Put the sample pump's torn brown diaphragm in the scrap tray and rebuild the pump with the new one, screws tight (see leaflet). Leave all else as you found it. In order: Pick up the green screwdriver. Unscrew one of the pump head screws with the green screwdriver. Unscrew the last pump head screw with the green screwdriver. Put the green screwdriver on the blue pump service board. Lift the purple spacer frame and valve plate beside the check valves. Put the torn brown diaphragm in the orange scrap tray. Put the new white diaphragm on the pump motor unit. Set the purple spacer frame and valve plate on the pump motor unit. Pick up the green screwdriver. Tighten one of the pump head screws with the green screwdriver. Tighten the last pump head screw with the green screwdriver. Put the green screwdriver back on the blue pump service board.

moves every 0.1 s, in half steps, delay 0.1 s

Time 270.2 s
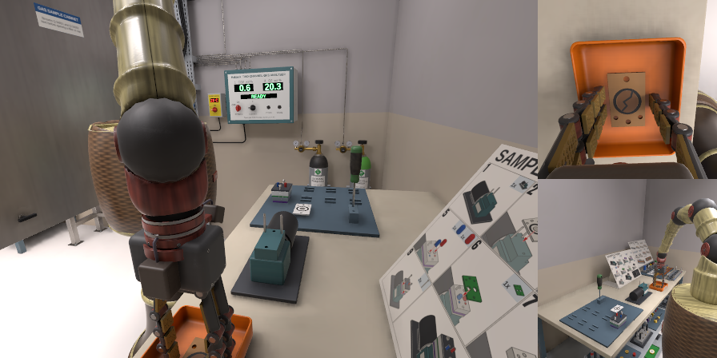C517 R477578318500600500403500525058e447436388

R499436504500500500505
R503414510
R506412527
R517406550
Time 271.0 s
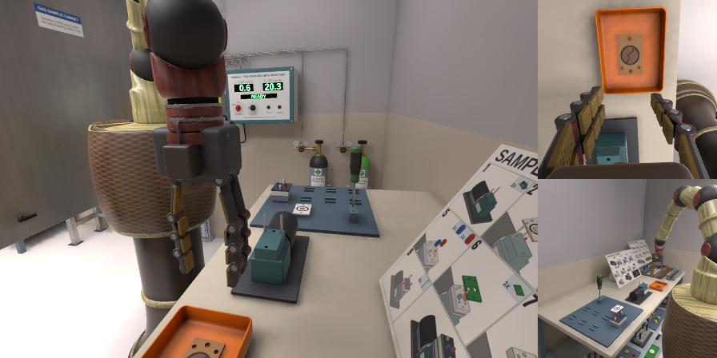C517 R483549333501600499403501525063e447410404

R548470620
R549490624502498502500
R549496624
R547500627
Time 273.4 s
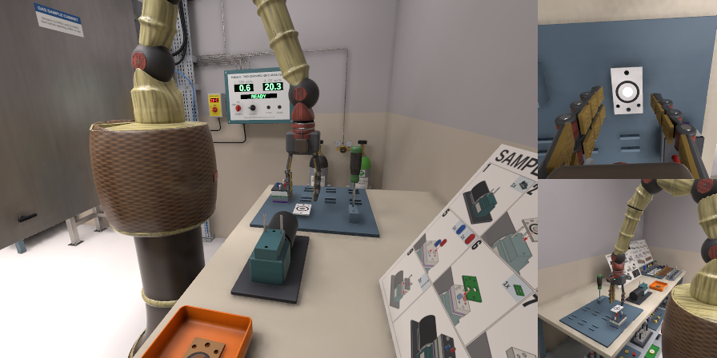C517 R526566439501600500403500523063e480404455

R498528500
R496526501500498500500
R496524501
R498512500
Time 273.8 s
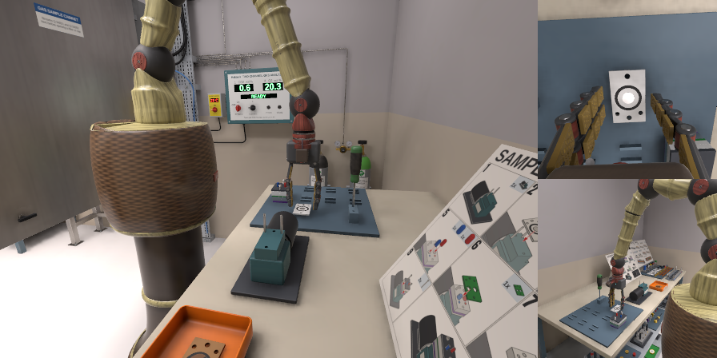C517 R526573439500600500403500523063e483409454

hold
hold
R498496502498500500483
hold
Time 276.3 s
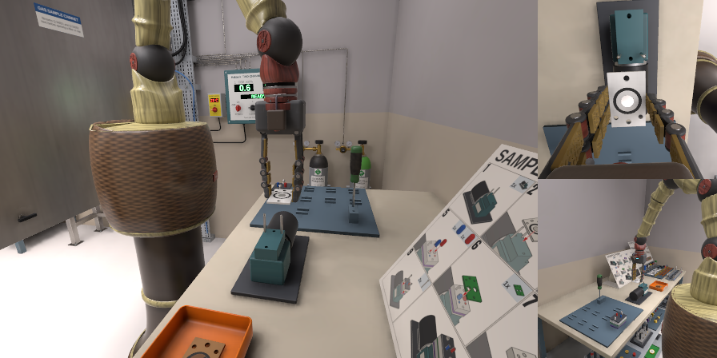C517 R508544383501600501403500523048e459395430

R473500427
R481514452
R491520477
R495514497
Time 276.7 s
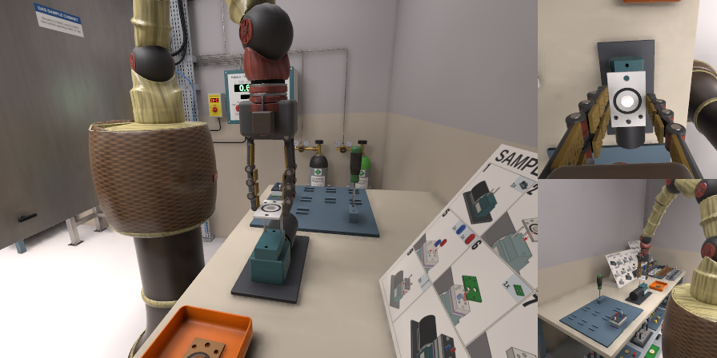C517 R503545367500600501403500523048e457399422

hold
hold
hold
R498498500
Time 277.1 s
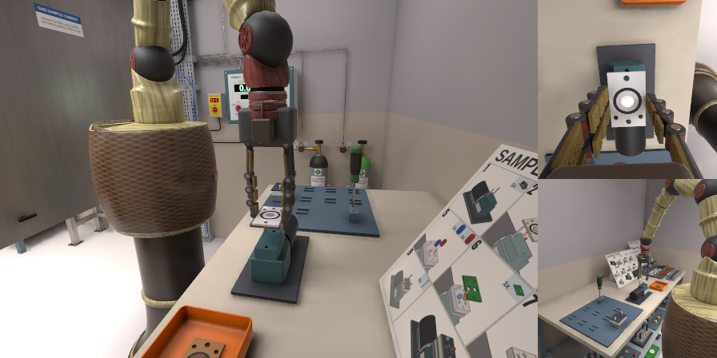C517 R502547366500600500403500523048e457400421

R498502500
R498506502
R498506502
R498506502
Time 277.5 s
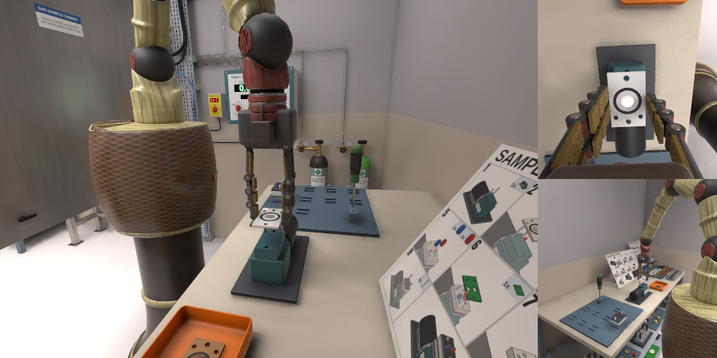C517 R502548366500600500403500523048e458401421

R498496502
hold
hold
hold
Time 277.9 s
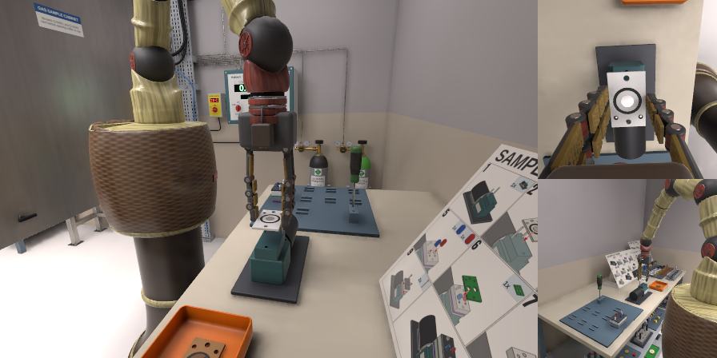C517 R502549366500600500403500523048e458402420

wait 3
R498498502
R498504502
R498508502
R498510502
R498506502
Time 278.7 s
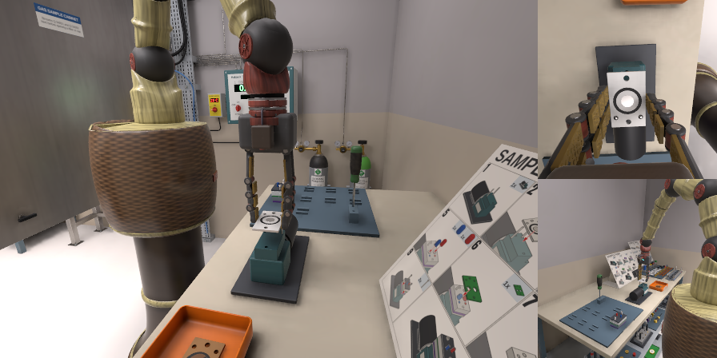C517 R502550366500600500403500523048e458402420

R498506502
R498506502
R498508502
R498508502
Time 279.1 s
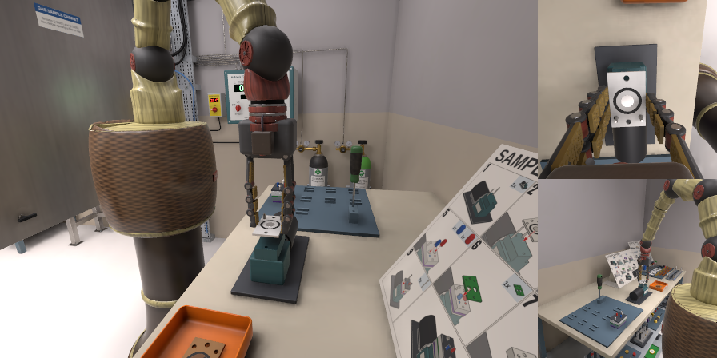C517 R502552366500600500403500523048e459404419

R498508502
R498506502
R498506502
R498506502
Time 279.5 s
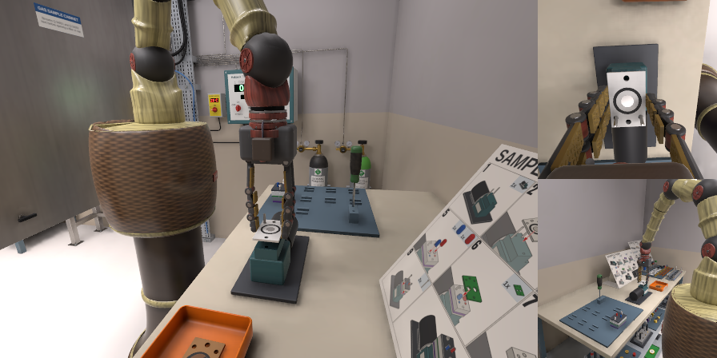C517 R502555366500600500403500523048e460405419

R498506502
R498506502
R498506502
R498506502
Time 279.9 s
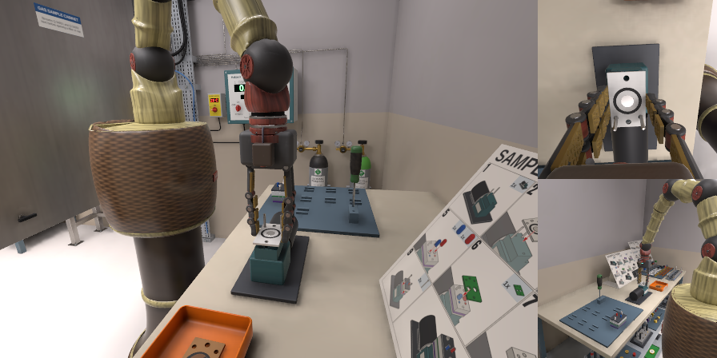C517 R502557366500600500403500523048e460406418

R498506500
R498504500
hold
hold
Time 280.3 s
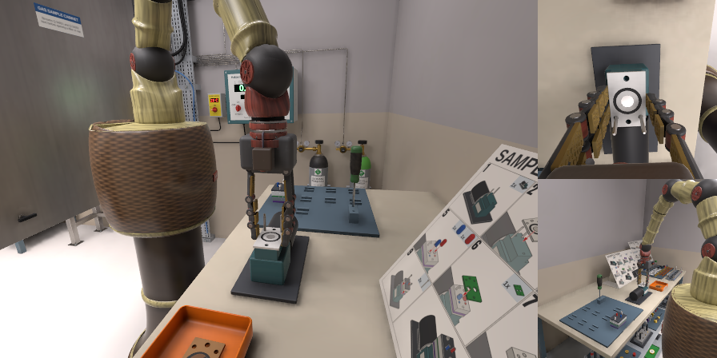C517 R502558366500600500403500523048e461408417

R498496502
hold
hold
hold
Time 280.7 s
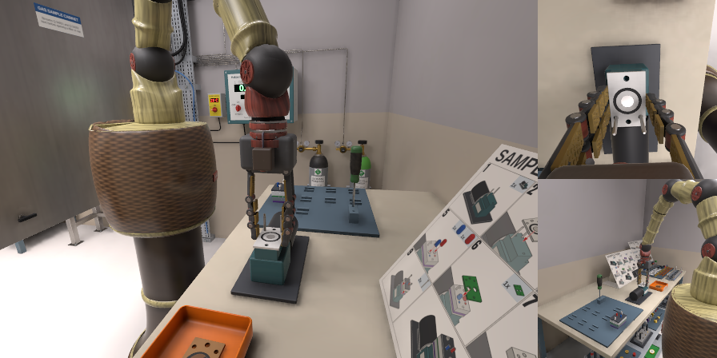C517 R502558366500600500403500523048e461408417

R498496502500500500510
hold
hold
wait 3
R498492502
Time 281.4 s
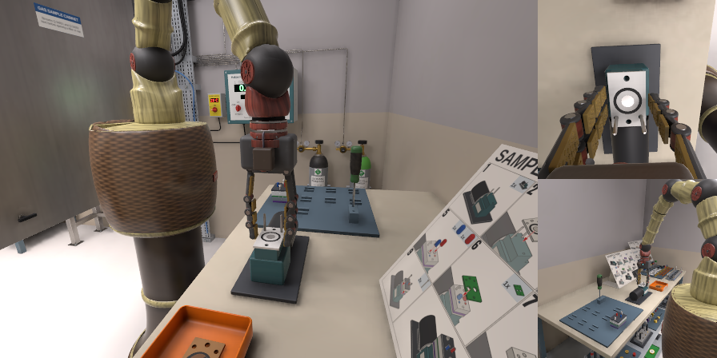C517 R502558366500600500403500523058e461408417

R496470503
R497444505500500498534
R498428514500494498500
R499432535500486500500
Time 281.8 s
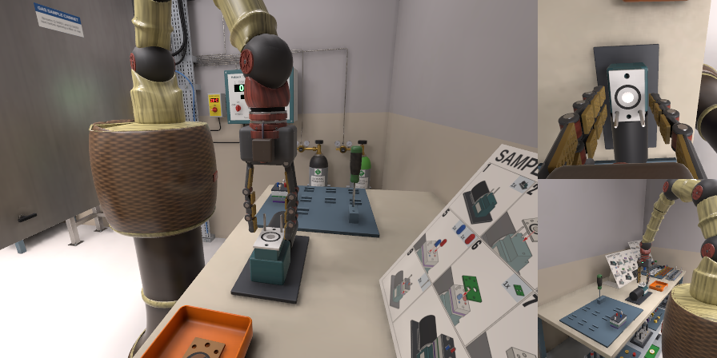C517 R502553366500600500403500523058e459404419

R507458572500470502500
R510488606500456502500
R510504624500448500500
R510504624500446500500
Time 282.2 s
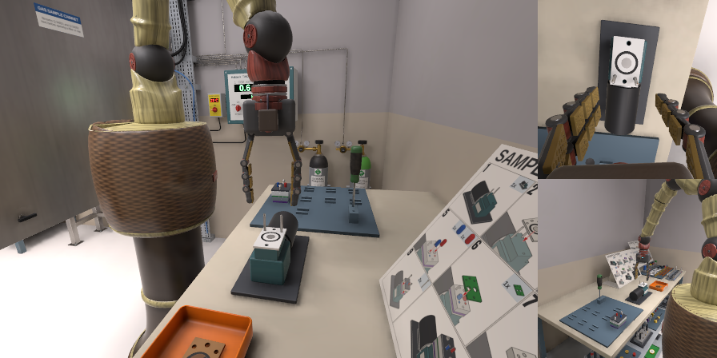C517 R504544380500600500400500503079e457395430

R508504622502448500500
R508504622502448500500
R508506622502446500500
R510506622502446500500
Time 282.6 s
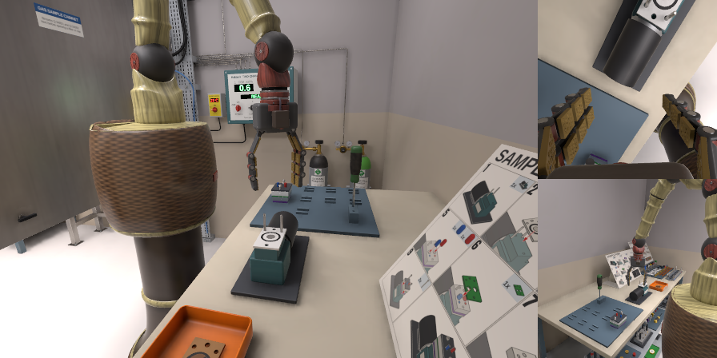C517 R506546406500600499407500464092e459390443

R510508624502448500500
R510510624502448500500
R508512622502446500500
R508514622502446500500
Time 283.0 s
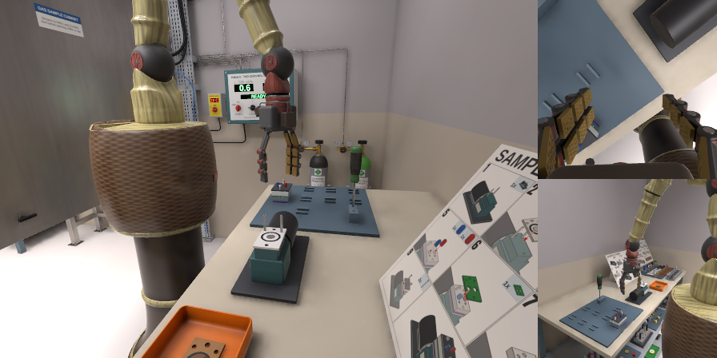C517 R509548432500600499428499431092e462388456

R510514622504448499500
R510516620504448499500
R509524604502454500500
R506532582502464500500
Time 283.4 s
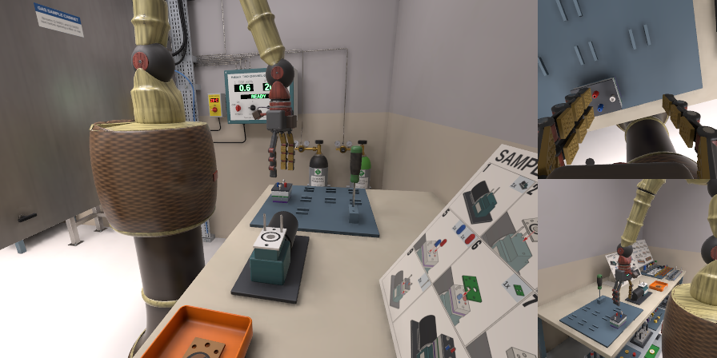C517 R511552458500600499460499409092e466389469

R503542548504478499500
R503542520
R499528504502498500500
R500508498502500498500
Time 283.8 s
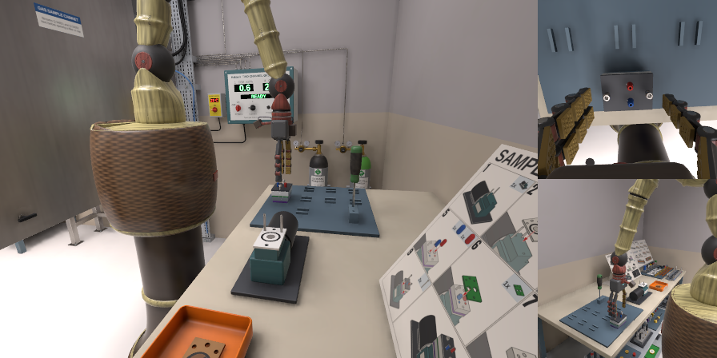C517 R512560470499600499477499403092e472394474

hold
hold
R498498500
hold
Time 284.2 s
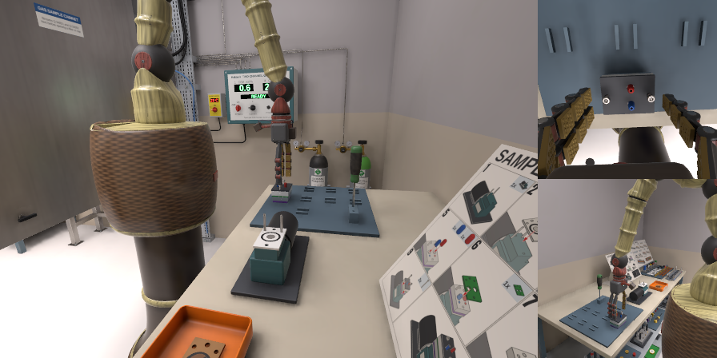C517 R512561470500600500477500403092e473395474

hold
R500498498
hold
hold
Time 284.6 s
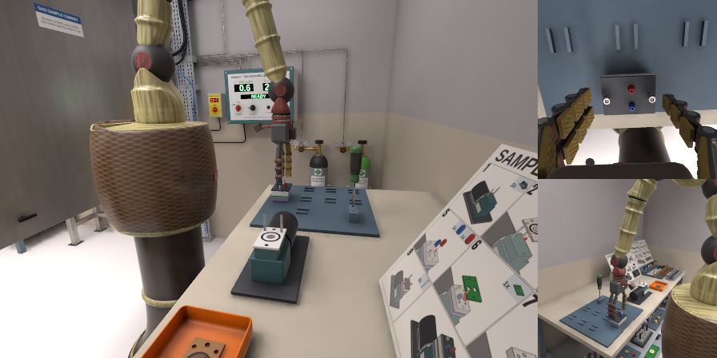C517 R512562470500600500477500403092e473396474

R498516498
R498538498
R498550498
R498548498
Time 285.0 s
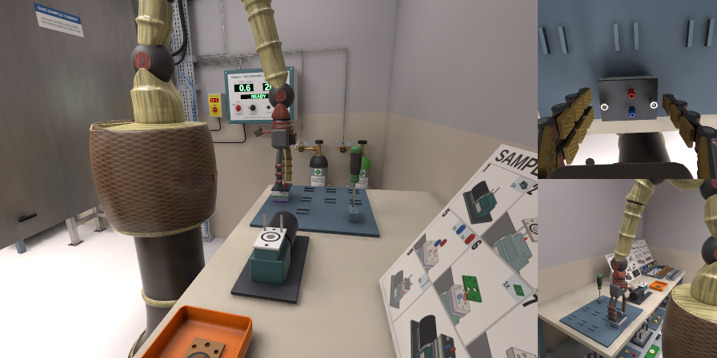C517 R512567470500600500477500403092e476399474

R498544498
R496538499
R496522499
hold
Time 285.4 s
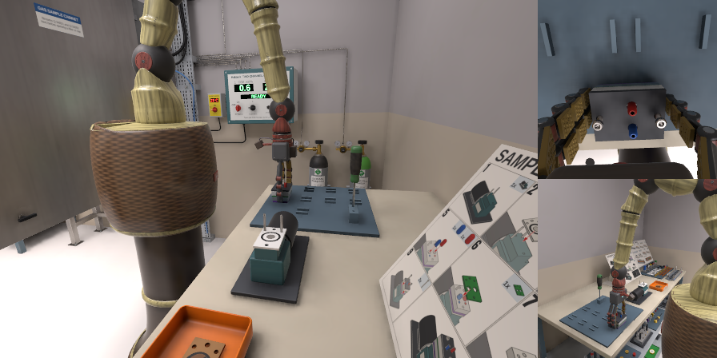C517 R512577470500600500477500403092e482407473

hold
R500496500500500500482
hold
hold
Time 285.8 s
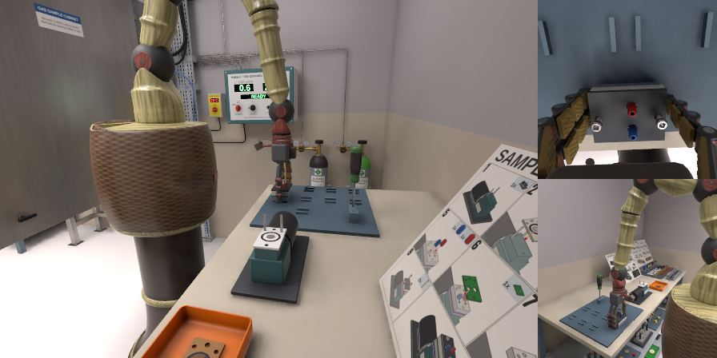C517 R512577470500600500477500403092e483408473

hold
hold
hold
hold
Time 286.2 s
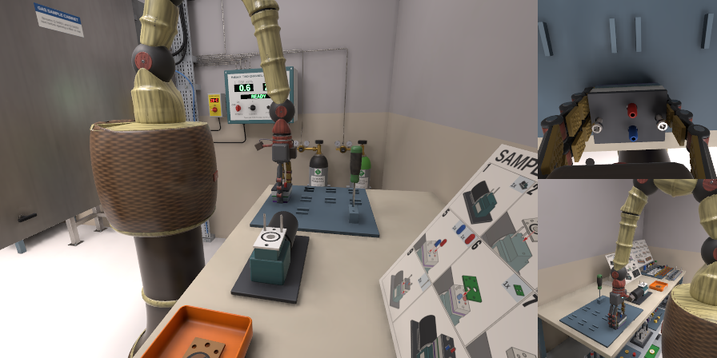C517 R512577470500600500477500403078e483408473

hold
hold
R498498500500500500494
hold
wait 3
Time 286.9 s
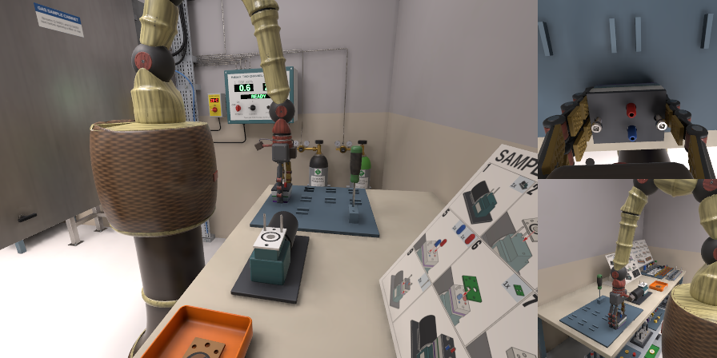C517 R512577470500600500477500403078e483408473

hold
hold
R498470498
R497440494
R497422478
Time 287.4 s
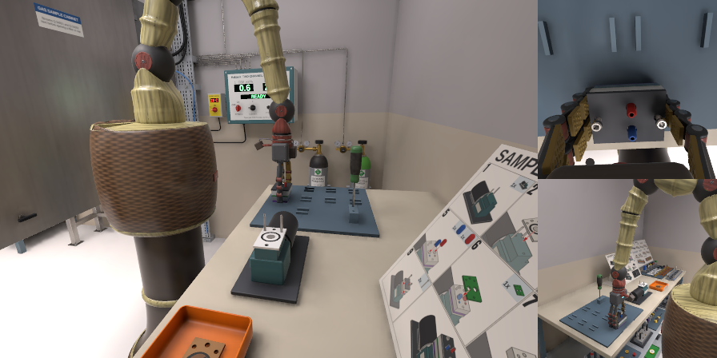C517 R512576470500600500477500403077e482406473

R493420454
R493428424
R491438400
R490448390
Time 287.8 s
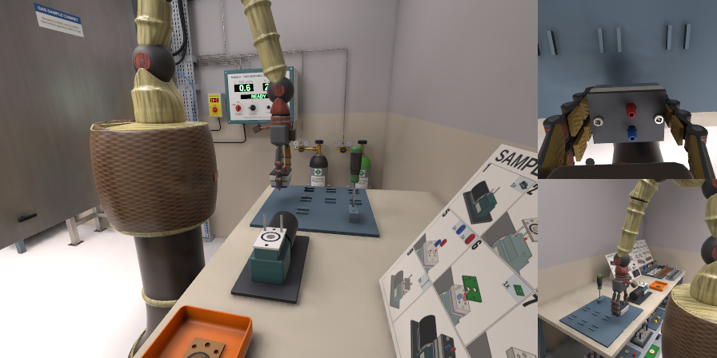C517 R511560461500600500477500403077e472395468

R490452388
R490454388
R490458388
R489464386
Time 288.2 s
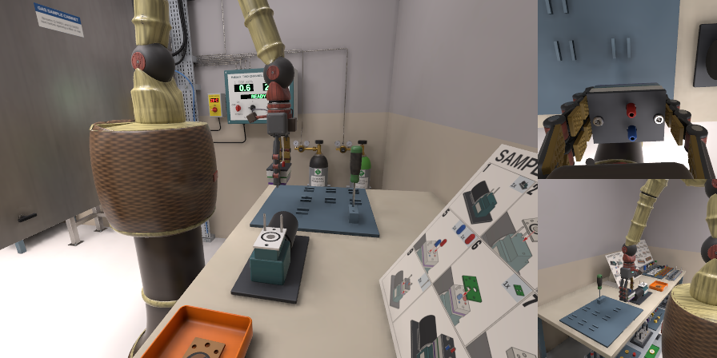C517 R509551438500600501477501403077e464389457

R487470385498500500500
R489474384
R489476384
R489478384
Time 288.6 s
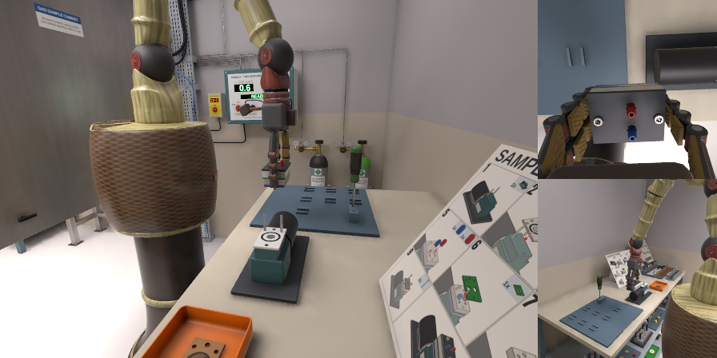C517 R507545413500600501477501403077e459389446

R489478386
R489482395
R490488404
R491492410
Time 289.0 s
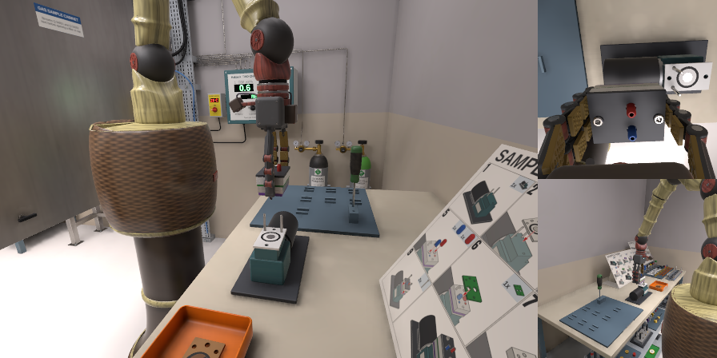C517 R505542389500600501477501403077e457391435

R491494412
R493498422
R493504438
R495512464
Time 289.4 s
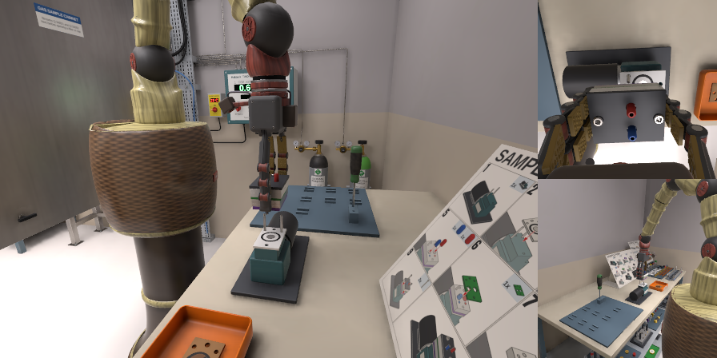C517 R503543371500600500477500403077e457396425

R496520488
R498514502
hold
hold
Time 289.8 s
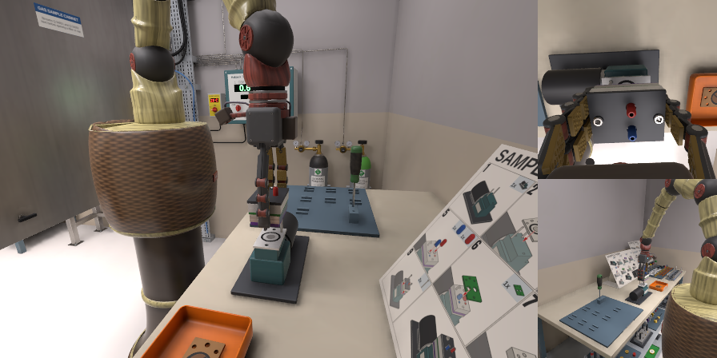C517 R502547366500600500477500403077e458400421

hold
hold
hold
R496492503
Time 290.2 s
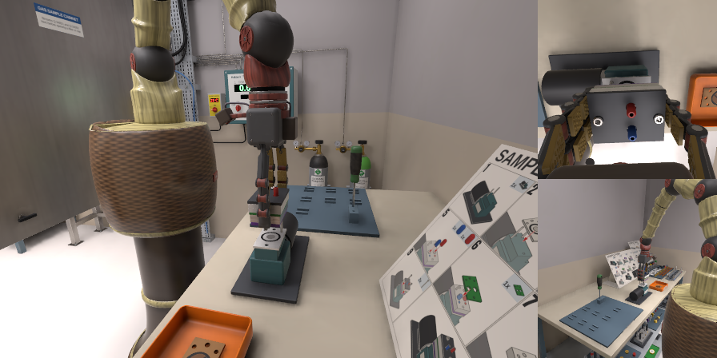C517 R503547366500600500477499403077e458400421

R497490505
hold
hold
hold
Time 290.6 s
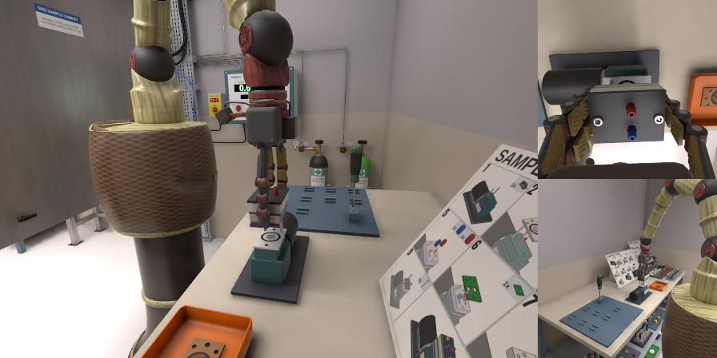C517 R502547366500600499477499403077e458400421

hold
R498496502
R498500502
R496504503
R496504503
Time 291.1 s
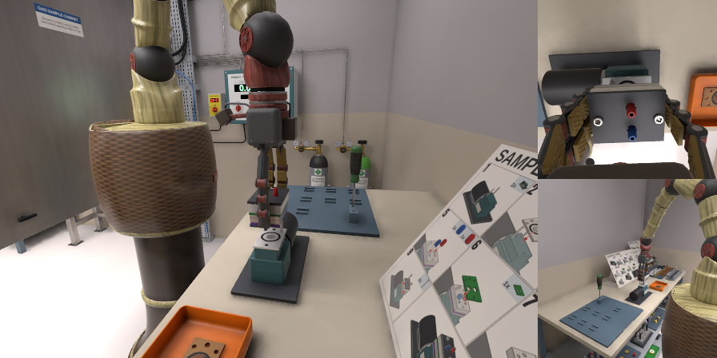C517 R502547366500600500477500403077e458400421

R498504500
R498504500
R498504502
R498504502
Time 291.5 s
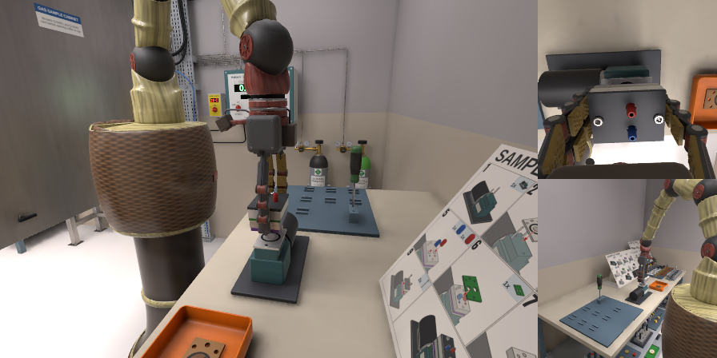C517 R502550366500600500477500403077e459402420

R498504502
R498504502
R498504502
R498504502
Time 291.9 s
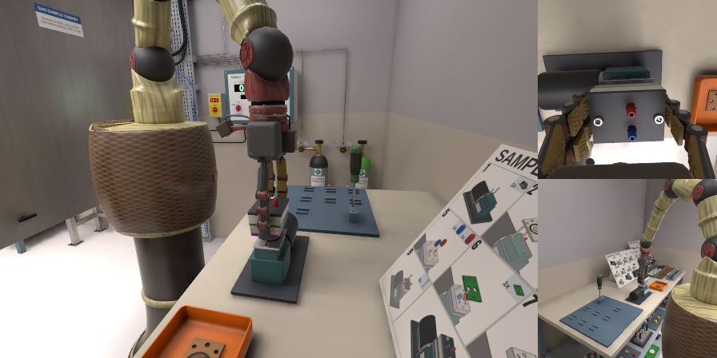C517 R502553366500600500477500403077e459403419

R496504503
R496504503
R498504502
R498504502
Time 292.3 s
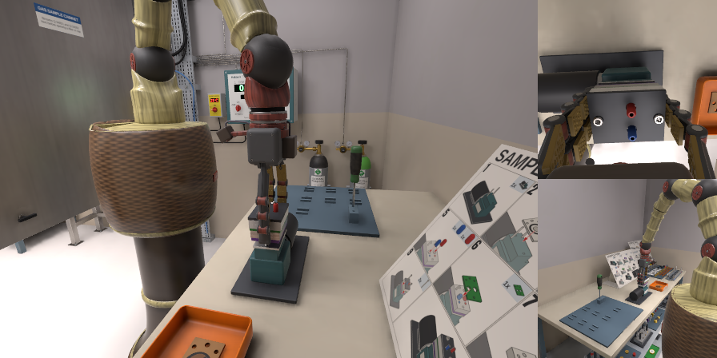C517 R502555366500600500477500403077e460405418

R498504502
R496504503
R496502503
R498498502
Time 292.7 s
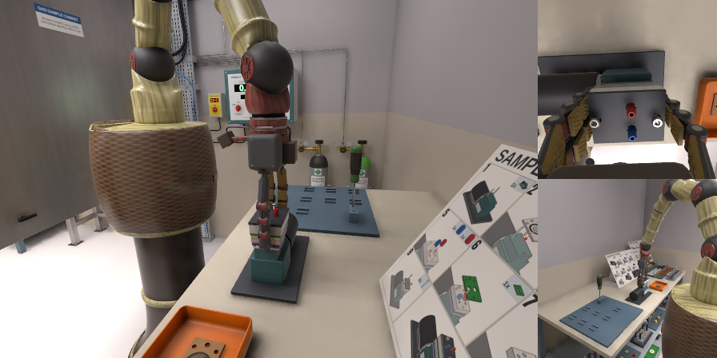C517 R502557366500600500477499403077e460407418

R498492502
hold
hold
hold
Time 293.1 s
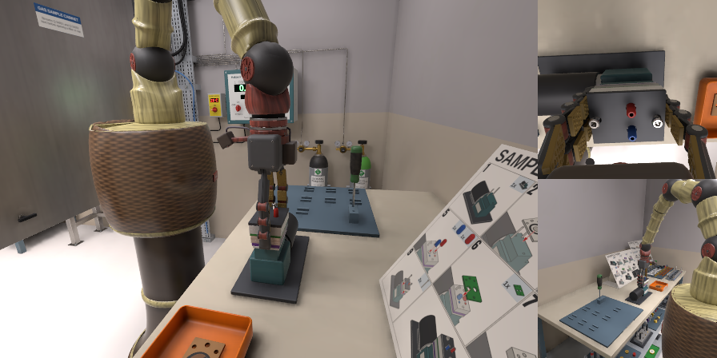C517 R502557366500600500477499403077e461407418

hold
hold
R496494501
R498494498
hold
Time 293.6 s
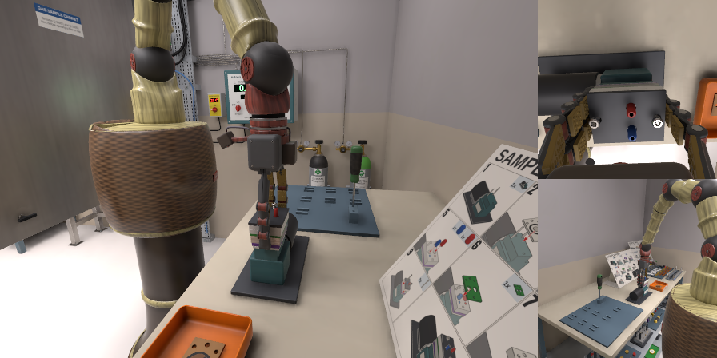C517 R502557366500600500477500403077e460407418

R500492500
R502492502
R501492504
hold
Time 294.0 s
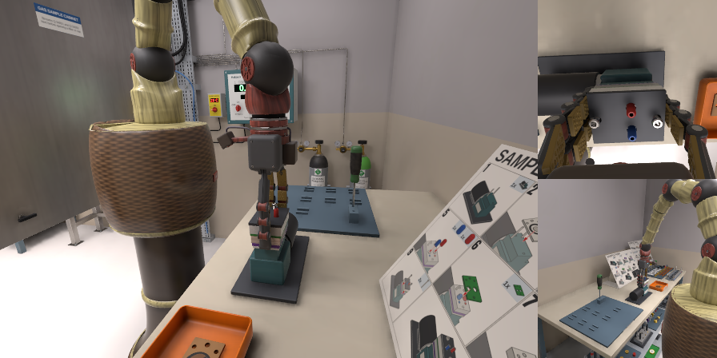C517 R503557366500600500477500403077e461407417

R497494507
R497494505
R494492503
R494492501
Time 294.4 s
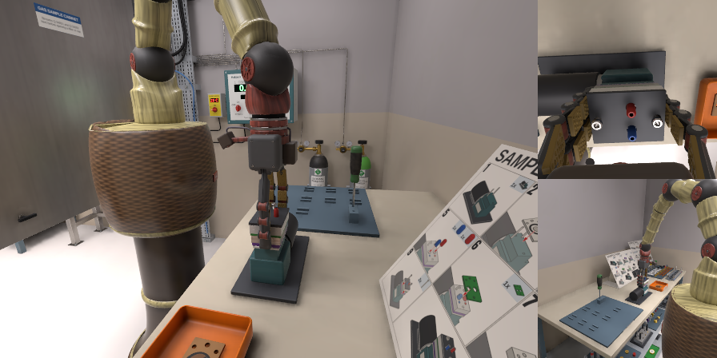C517 R503557366500600499477499403077e461406418

R494494499
R496500499500502500506
R498496498500500500504
R498494500
